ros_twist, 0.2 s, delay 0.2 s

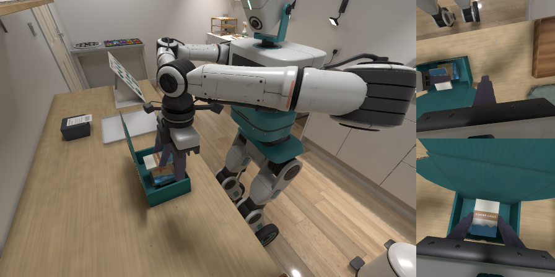R 512 12 919, 38 0 -93, 0 -100 0, 72. L 498 220 1021, 9 0 -100, 1 100 0, 0. Base. Camera 579 553 1404, -35 -71 -61, -89 45 0

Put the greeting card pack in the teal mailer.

right_twist: {linear: {x: 0.003, y: 0.005, z: -0.066}, angular: {x: -0.01, y: 0.01, z: -0.01}}
right_gripper: {position: 0.063}
left_twist: {linear: {x: 0.000, y: 0.000, z: 0.000}, angular: {x: 0.00, y: 0.00, z: 0.00}}
left_gripper: {position: 0.000}
cmd_vel: {linear: {x: 0.000, y: 0.000}, angular: {z: 0.00}}
